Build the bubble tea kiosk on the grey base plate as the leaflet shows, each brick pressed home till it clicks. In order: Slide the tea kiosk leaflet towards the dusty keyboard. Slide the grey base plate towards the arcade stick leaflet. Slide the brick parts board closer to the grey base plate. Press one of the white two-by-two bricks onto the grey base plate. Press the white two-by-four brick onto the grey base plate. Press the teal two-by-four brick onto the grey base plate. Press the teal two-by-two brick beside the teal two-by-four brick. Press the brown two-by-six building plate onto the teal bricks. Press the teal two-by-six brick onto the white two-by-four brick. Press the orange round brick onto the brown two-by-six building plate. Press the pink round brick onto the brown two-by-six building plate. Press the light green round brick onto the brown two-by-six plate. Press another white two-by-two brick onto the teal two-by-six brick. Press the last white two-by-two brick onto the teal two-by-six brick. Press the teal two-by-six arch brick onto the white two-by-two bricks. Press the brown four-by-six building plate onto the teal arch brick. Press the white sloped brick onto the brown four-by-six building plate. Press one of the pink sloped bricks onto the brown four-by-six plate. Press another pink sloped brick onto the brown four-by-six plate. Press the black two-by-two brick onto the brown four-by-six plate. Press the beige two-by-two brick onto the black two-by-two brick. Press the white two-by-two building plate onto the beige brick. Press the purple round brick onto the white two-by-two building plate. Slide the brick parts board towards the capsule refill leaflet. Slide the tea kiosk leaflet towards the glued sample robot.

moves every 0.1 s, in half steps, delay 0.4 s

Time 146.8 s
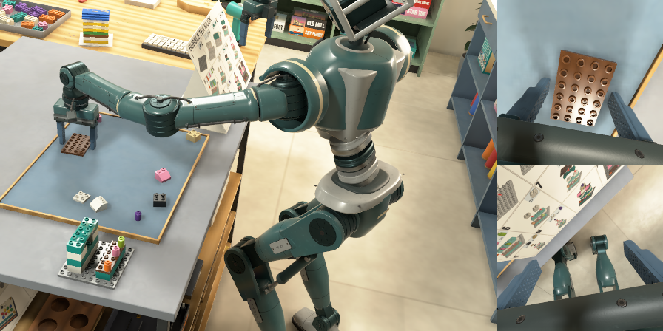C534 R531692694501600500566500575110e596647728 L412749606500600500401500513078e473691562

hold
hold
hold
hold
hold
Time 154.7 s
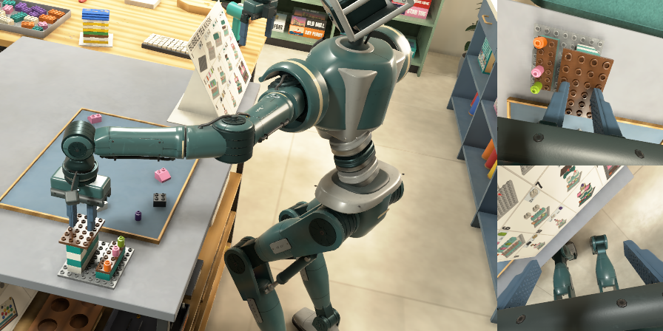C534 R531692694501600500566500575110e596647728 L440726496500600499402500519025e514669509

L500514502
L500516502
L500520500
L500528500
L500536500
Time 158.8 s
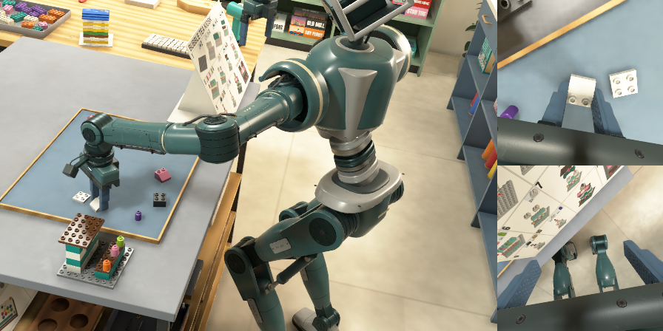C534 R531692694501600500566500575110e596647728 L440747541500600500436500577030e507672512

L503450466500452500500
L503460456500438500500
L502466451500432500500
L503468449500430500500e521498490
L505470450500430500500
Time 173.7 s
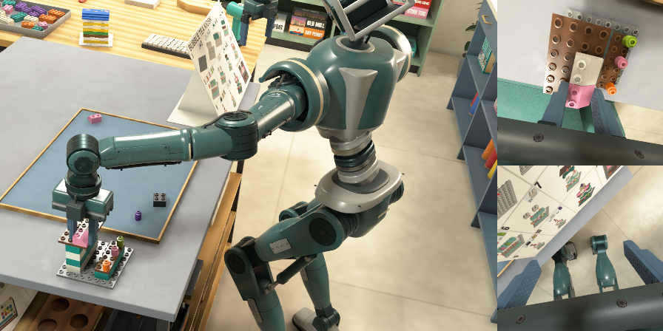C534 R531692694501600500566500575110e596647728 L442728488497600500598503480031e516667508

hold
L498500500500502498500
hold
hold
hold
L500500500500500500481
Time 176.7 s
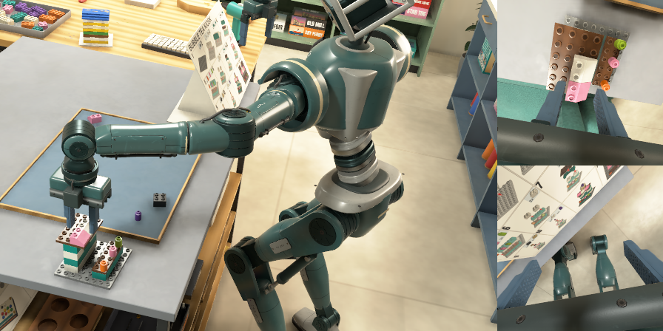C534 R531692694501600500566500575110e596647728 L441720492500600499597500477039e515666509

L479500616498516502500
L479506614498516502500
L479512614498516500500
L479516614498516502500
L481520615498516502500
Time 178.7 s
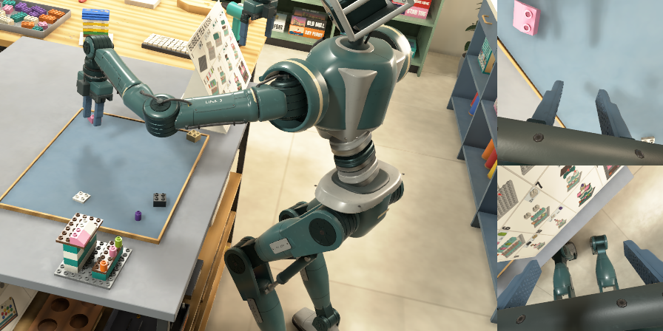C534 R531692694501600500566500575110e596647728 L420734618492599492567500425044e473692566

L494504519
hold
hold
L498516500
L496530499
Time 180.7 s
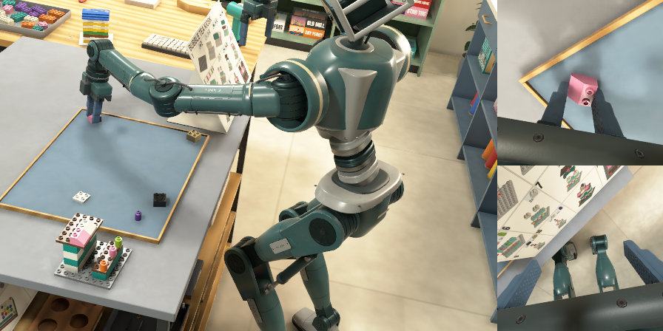C534 R531692694501600500566500575110e596647728 L415748641489599492558500418031e474694592

L500478500
L502454492500504500500
L508444463500518500500
L513450429500536500500
L516460405500548500500
L523468394500552498500
L524468391500554498500
L524470389500556498500
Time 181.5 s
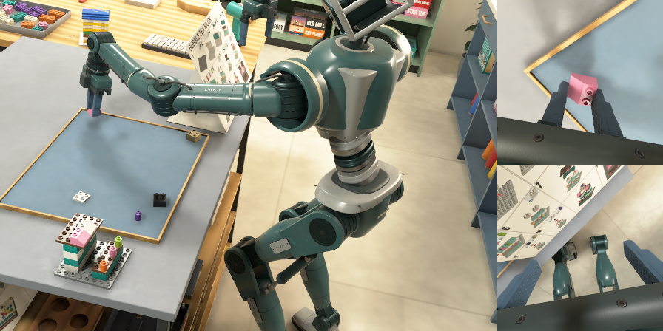C534 R531692694501600500566500575110e596647728 L416739638488599492553500415031e472692586

L523470393500556498500
L523470393500556498500
L524470391500554498500
L524470389500554498500
L526468391500556500500
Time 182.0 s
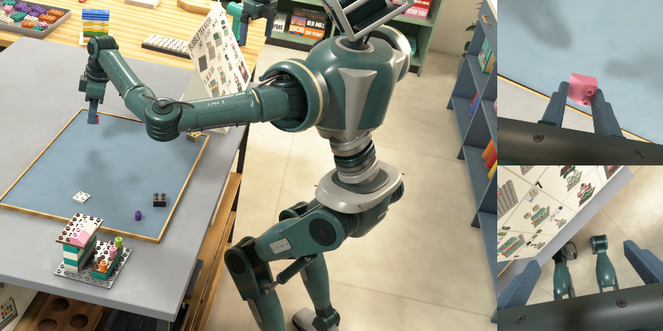C534 R531692694501600500566500575110e596647728 L421729609485599499506500400031e476689552

L525468393500556500500
L525470393500556498500
L526472391500556498500
L526476389500556500500e558468457
L526482389500556500500e555480465
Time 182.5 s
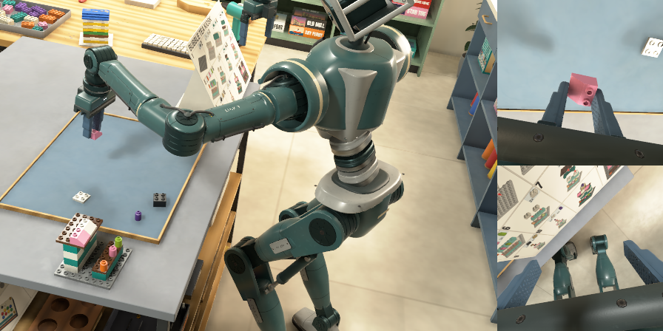C534 R531692694501600500566500575110e596647728 L428721579487599507454500411031e491679526

L526490389500558500500e553480471
L527496387500558500500e546482477
L527502387500558500500e534492483
L526508389500556500500
L527512387500556500500
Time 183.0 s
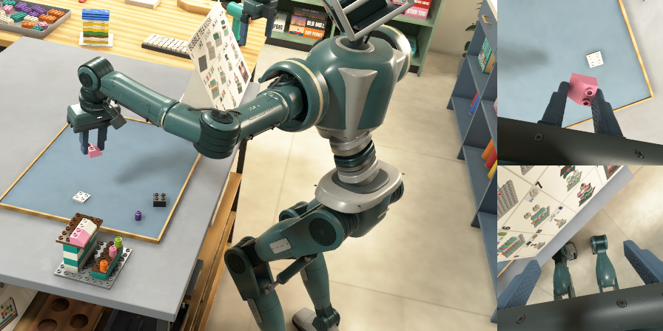C534 R531692694501600500566500575110e596647728 L435714549492599512416500446031e508669512

L525514395500554502500
L519522422498542502500
L511526449498528500500
L505518477
L501506494498504500500
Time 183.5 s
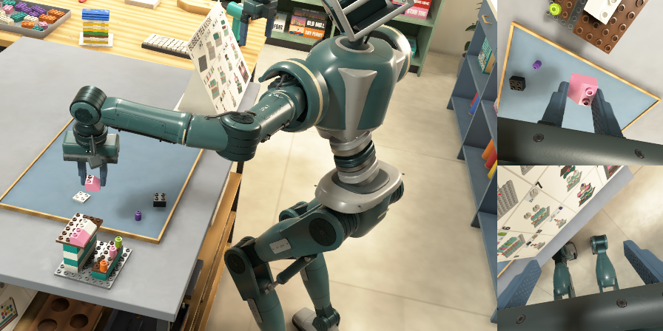C534 R531692694501600500566500575110e596647728 L442715517500599515400500498031e517666508

hold
hold
hold
hold
L499504504502502502500
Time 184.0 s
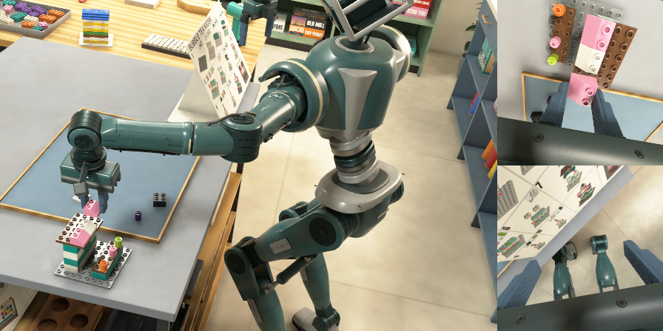C534 R531692694501600500566500575110e596647728 L445719504503599514402500520031e518667507

L497508505
L498514502
L500522500
L500522498
L498518498
L498514500
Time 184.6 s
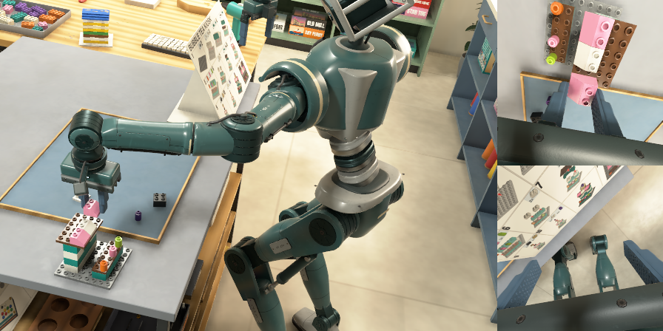C534 R531692694501600500566500575110e596647728 L445720505502599514402499522031e518667507

L500510500
L500508500
L500506500
L500504500
hold
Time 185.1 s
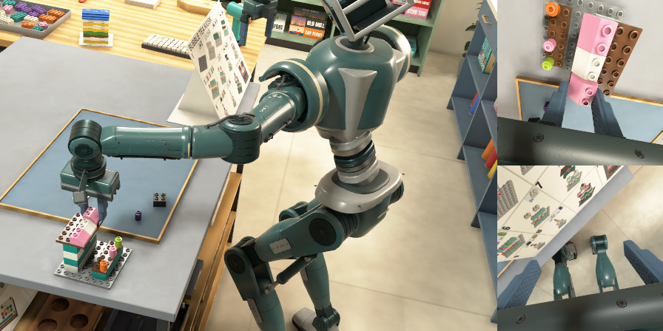C534 R531692694501600500566500575110e596647728 L444725505502599514402499521031e518668507

hold
L500508500
L500514500
L500518500
L500522500
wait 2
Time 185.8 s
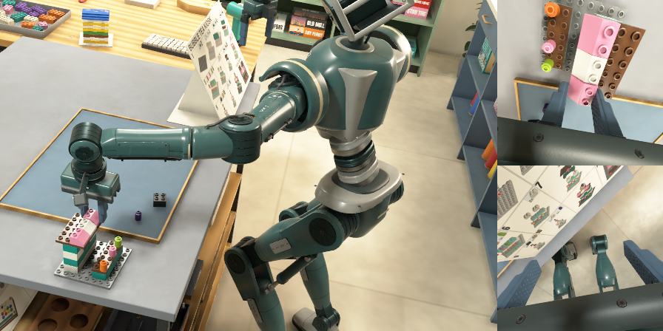C534 R531692694501600500566500575110e596647728 L445726505502599514402499521031e518668507

hold
L500510500
L500504500500500498510
L500502500500500498508
hold
hold
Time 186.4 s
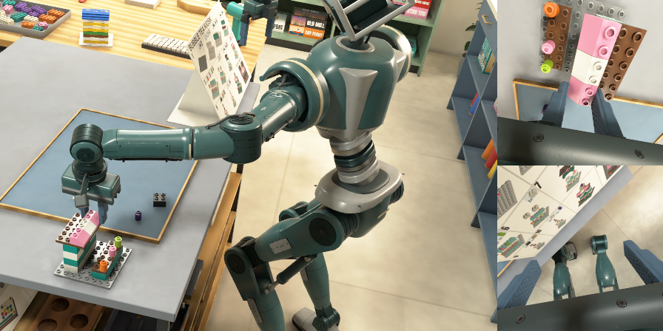C534 R532692694501600500566500575110e596647728 L445727505501599514402498521031e518668507

L500498500
L500478500
L505458505498500500504e507498497
L520452529496494501500
L537458557496488501504
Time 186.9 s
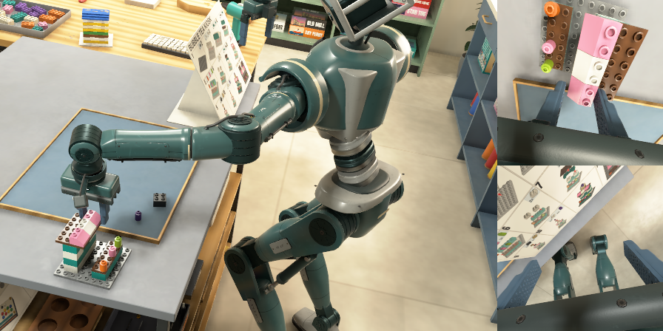C534 R531692694501600500566500575110e596647728 L445727505502599514402499521039e518668507

L551484577494484501500
L557514586492482500500
L559536587494482499500e543492491
L557546586494482499500e530496494
L554552583494482499500e517494498
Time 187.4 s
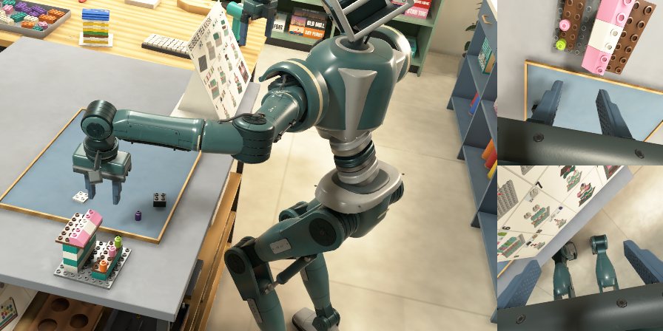C534 R531692694501600500566500575110e596647728 L450717513500599511401499516045e524665505

L552554579494482499500e504492501
L551554577494484499500e493494503
L546550569494486499500e485498503
L534536550496488499500
L520522531
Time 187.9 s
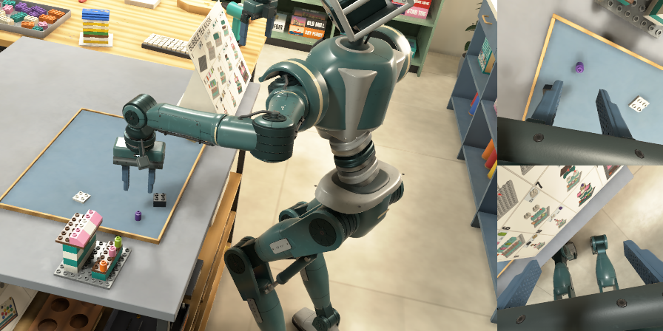C534 R531692694501600500566500575110e596647728 L466728537499600504400499499045e534662503

L509510514
L503504505
hold
L500500500500498500500
hold
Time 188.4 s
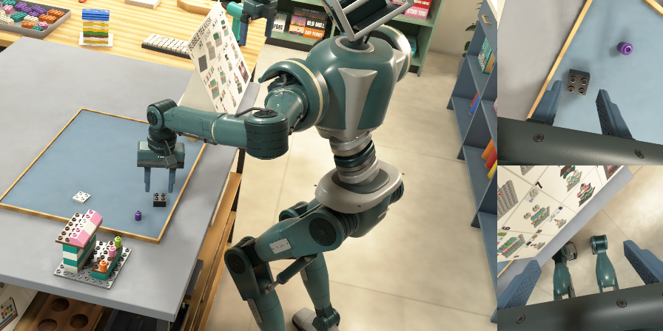C534 R531692694501600500566500575110e596647728 L476738551500600500401500489045e531661504

hold
L502514498
L502530498
L502536500
L500532500500498500500
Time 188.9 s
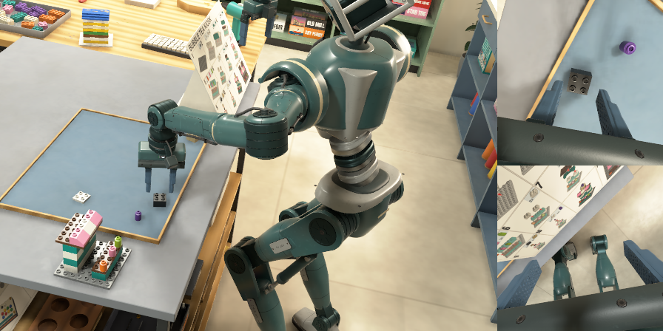C534 R531692694501600500566500575110e596647728 L476739551500600500401500488045e531661504

L500522498
L500512500
L500506500
hold
hold
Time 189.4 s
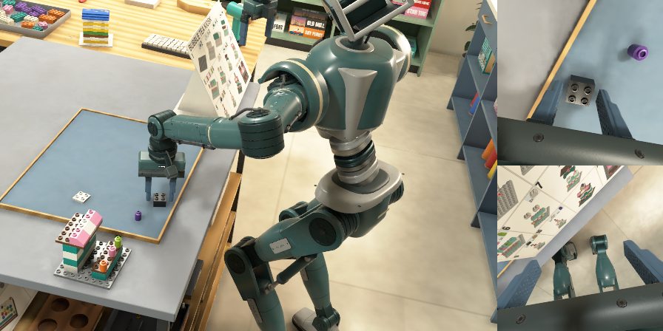C534 R531692694501600500566500575110e596647728 L476746551500600500401500487045e528661505

L500498500500500500474
hold
hold
hold
hold
hold
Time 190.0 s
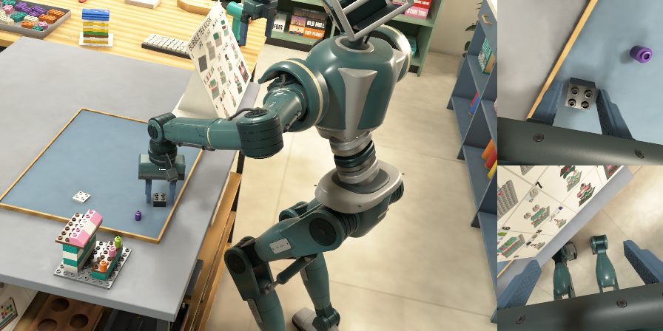C534 R531692694501600500566500575110e596647728 L477747551500600500401500487045e528661505

hold
hold
hold
hold
L500478500
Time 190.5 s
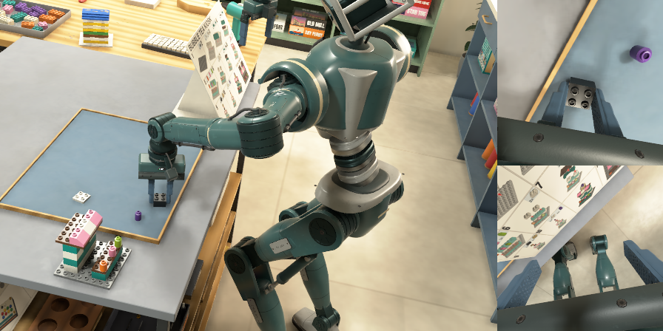C534 R531692694501600500566500575110e596647728 L477747551500600500401500487030e528661505

L497456495500498500500
L482442478500486500500e522500494
L467436456500470500500e519502496
L454440439500460498500e511498498
L444444427500452498500e500498500
L441446424500450500500
L441446424500450500500
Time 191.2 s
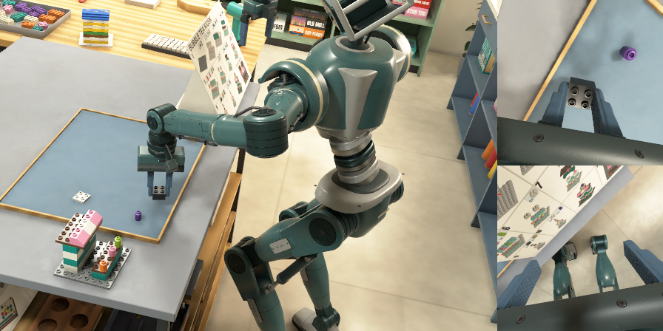C534 R531692694501600500566500575110e596647728 L475739549499600500402499482030e531661504

L441450424498450500500
L439454421498448502500
L438462419498448502500e459508511
L434472416500446500500e448518515
L434490416500446500500
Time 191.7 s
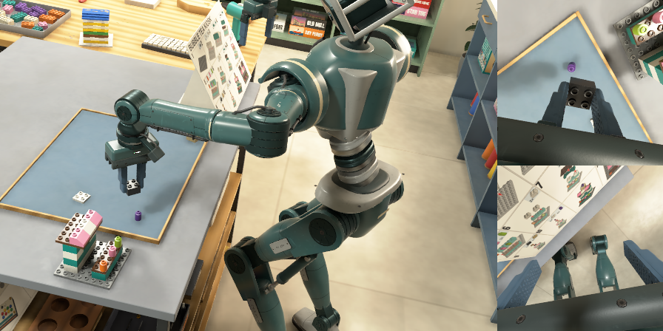C534 R531692694501600500566500575110e596647728 L459723529501600501419501442030e530660505

L438508419498448502500
L454524439496460501500
L471532463496476499500
L485522482498488502500
hold
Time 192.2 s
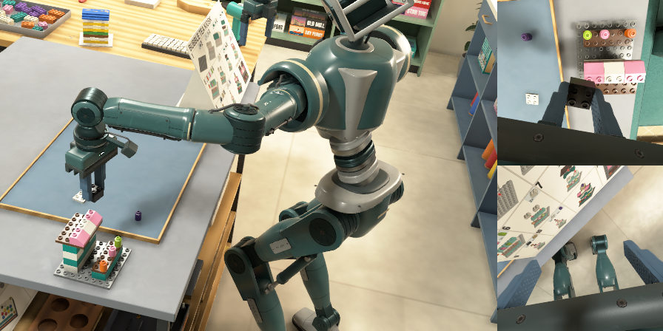C534 R531692694501600500566500575110e596647728 L442714507501600502458502409030e517663509

hold
hold
L498504498
L498506498
L498514500498500502500
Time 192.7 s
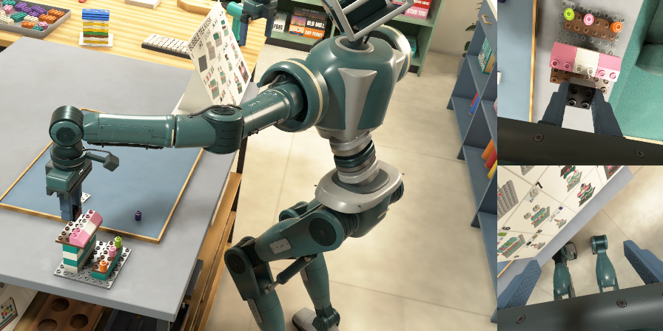C534 R531692694501600500566500575110e596647728 L434719497500600500479500402030e508666512

L498520500
L500522500
L502518500
L502514500
L500510500
